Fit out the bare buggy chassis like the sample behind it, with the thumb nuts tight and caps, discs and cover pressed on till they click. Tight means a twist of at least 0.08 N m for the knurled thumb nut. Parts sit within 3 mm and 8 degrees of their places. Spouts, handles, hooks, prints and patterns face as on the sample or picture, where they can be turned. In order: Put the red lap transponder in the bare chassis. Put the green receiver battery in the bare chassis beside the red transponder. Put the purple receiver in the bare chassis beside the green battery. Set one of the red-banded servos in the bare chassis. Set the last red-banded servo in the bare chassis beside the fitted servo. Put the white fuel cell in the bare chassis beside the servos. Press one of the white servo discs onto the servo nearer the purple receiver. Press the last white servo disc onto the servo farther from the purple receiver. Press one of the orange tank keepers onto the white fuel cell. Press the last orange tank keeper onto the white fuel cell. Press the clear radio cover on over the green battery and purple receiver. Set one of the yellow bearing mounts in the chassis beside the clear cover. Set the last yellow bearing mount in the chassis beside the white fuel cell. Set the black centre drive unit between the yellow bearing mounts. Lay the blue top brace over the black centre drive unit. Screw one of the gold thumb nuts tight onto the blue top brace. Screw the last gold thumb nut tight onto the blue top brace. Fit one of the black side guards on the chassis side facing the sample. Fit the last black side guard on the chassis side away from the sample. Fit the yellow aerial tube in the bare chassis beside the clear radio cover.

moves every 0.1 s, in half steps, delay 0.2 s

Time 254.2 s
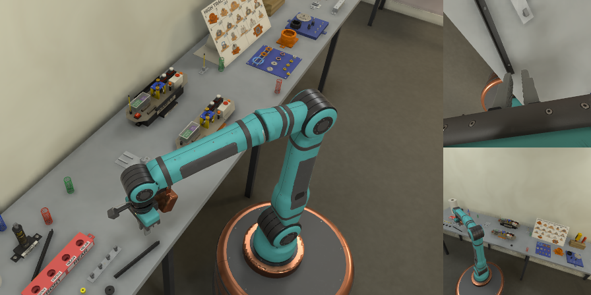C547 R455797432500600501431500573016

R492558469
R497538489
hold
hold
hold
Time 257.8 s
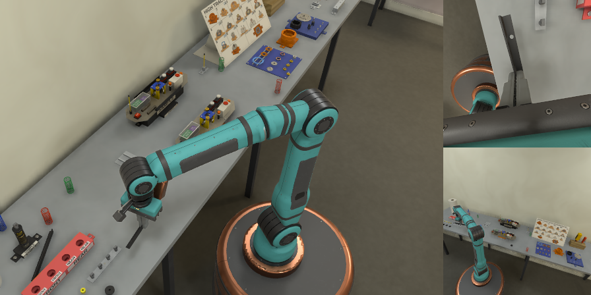C547 R458789447500600499404500528001

R536494641502416500500
R536496640502416500500
R535498640502416500500
R534498639502414501500
R535498639502414501500
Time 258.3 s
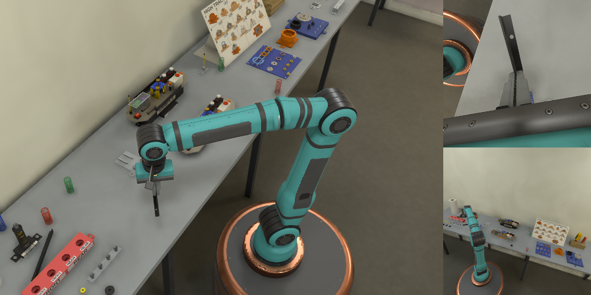C547 R465787475500600499405500469001

R535498640502414501500
R535498639502416501500
R534500639500416500500
R534498641500416500500
R534498640503414501500
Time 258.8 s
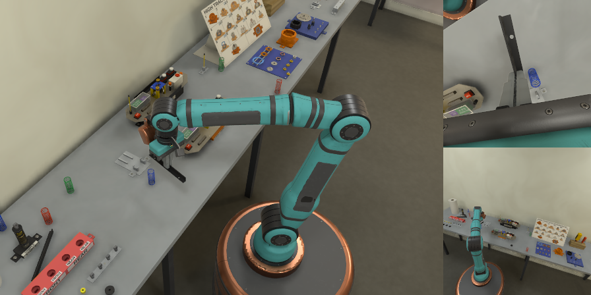C547 R473787507500600499445499416001

R535498641503414501500
R535498640503414501500
R535498640502416500500
R533498640502416500500
R534498640502416500500
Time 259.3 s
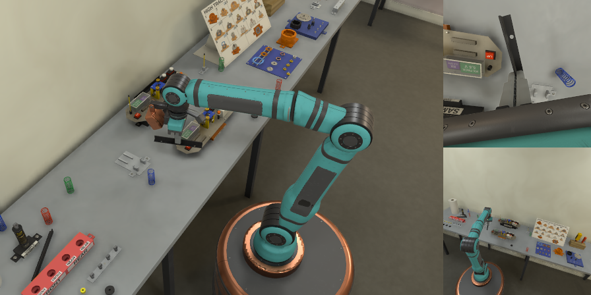C547 R479786533500600499498499400001

R534498641502416500500
R534500641502414499500
R535502641503414499500
R533508637503418499500
R531530617503430500500
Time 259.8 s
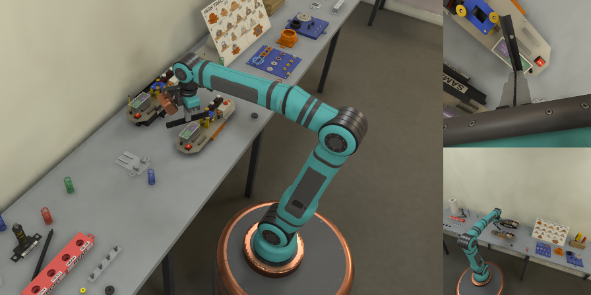C547 R486786562500600499556500417001

R524554593501444499500
R516566560502464499500
R509564533502480499500
R505542511
hold
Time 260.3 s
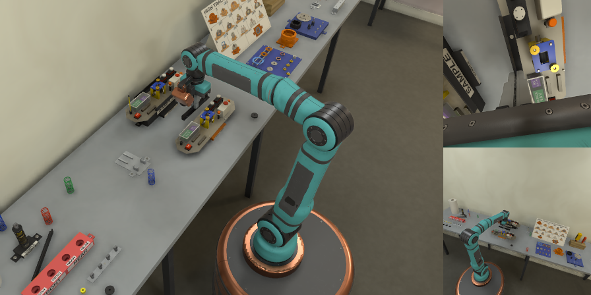C547 R490795582500600499585500448001

R502506499
hold
hold
hold
hold
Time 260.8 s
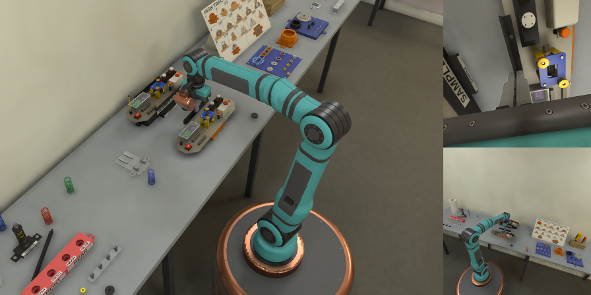C547 R491799583500600500586500449001

hold
R501498497
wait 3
R501504497
R501510497
R501514497499500503500
R502516496
R502522496
R502528496
